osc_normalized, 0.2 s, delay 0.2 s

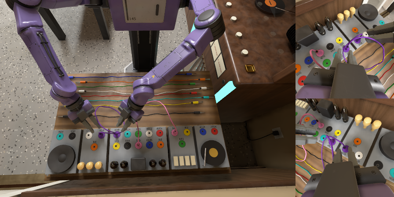R 658 -234 114, 56 40 -73, 60 -80 1, 22. L 657 -111 125, 51 -47 -72, -71 -70 -4, 22. Base. Camera 798 -11 802, -37 2 -93, 3 100 2

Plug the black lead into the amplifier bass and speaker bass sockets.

[-0.083, -0.167, 0.145, -0.292, 0.142, 0.150, 0.53, -0.086, 0.316, 0.099, 0.383, -0.007, -0.063, 0.53, 0.000, 0.000, 0.000]
